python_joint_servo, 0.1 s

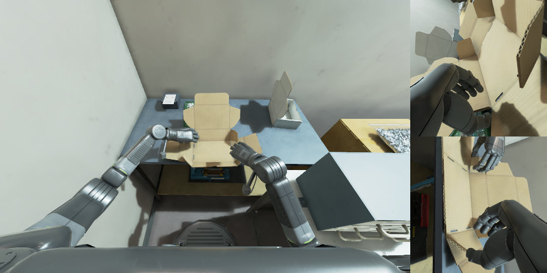R joints -4 16 -14 127 13 -66 -37, 411 -165 105, 46 -26 -85, 62 77 10, 35, tips 15 22 125, 21 72 125, 4 72 125, -12 73 122, -27 75 109. L joints 34 24 -38 76 75 -51 -85, 548 84 52, 47 -16 -87, 2 99 -17, 39, tips 15 -20 124, 21 -73 126, 4 -74 125, -13 -74 121, -27 -77 110. Torso joints 397. Base. Head 0 50. Camera 68 0 664, 64 0 -77, 0 -100 0
right.servo_j([-0.061, 0.282, -0.243, 2.216, 0.229, -1.160, -0.646])
right.gripper.move(0.035)
right.move_thumb(0.015, 0.022, 0.125)
right.move_index(0.021, 0.072, 0.125)
right.move_middle(0.004, 0.072, 0.125)
right.move_ring(-0.012, 0.073, 0.122)
right.move_little(-0.027, 0.075, 0.109)
left.servo_j([0.596, 0.413, -0.665, 1.322, 1.311, -0.895, -1.477])
left.gripper.move(0.039)
left.move_thumb(0.015, -0.020, 0.124)
left.move_index(0.021, -0.073, 0.126)
left.move_middle(0.004, -0.074, 0.125)
left.move_ring(-0.013, -0.074, 0.121)
left.move_little(-0.027, -0.077, 0.110)
torso.move(0.397)
base.move(0.000, 0.000, 0.000)
head.move(0.000, 0.872)

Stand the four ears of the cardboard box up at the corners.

right.servo_j([-0.060, 0.282, -0.241, 2.214, 0.233, -1.163, -0.646])
right.move_ring(-0.013, 0.073, 0.122)
left.servo_j([0.677, 0.365, -0.656, 1.134, 1.481, -1.017, -1.764])
left.gripper.move(0.034)
left.move_thumb(0.015, -0.022, 0.124)
left.move_index(0.021, -0.072, 0.126)
left.move_middle(0.004, -0.073, 0.125)
left.move_little(-0.027, -0.076, 0.110)
